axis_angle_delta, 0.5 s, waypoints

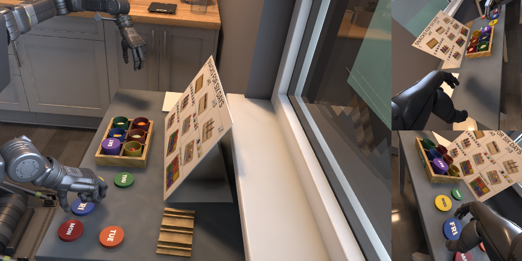R 422 -307 22, 0 0 -100, 83 56 0, 62, tips 15 9 124, 24 86 126, 6 84 126, -10 40 66, -21 39 59. L 480 312 143, 0 0 -100, -64 77 -1, 64, tips 15 -7 124, 24 -86 125, 6 -86 125, -10 -40 66, -21 -39 59. Base. Camera 631 -865 641, 9 82 -56, 100 -5 8

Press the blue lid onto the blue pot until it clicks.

right position: 0.0 0.0 -0.8; gripper: 3.9; thumb: 0.0 0.5 0.0; index: 0.0 -0.6 -0.1; middle: 0.0 -0.6 -0.1; ring: 0.0 0.0 0.0; little: 0.0 0.0 -0.1
left gripper: 6.4; thumb: 0.0 0.0 0.0; index: 0.0 0.0 0.0; middle: 0.0 0.0 0.0; ring: 0.0 0.0 0.0; little: 0.0 0.0 -0.1
base: 0.0 0.0 0.0
